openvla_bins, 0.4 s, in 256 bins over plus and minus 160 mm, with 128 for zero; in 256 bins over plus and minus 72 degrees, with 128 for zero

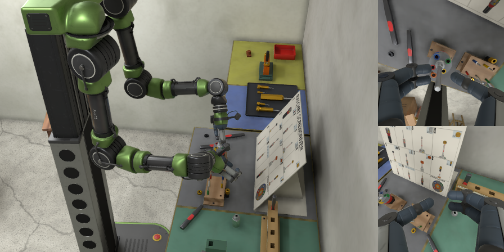R 166 157 1600, 72 31 62, 38 57 -73, 23, tips 0 -21 130, 12 20 130, -12 20 130. L 133 58 1884, 3 76 65, 13 64 -76, 33, tips 0 25 130, 12 -24 130, -12 -25 130. Base. Camera 2223, -2 -78 -62

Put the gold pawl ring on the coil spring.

128 128 128 128 128 128 47 128 128 128 128 128 128 128 128 128 112 125 89 122 141 121 66 128 128 128 128 128 128 128 128 128 128 128 128
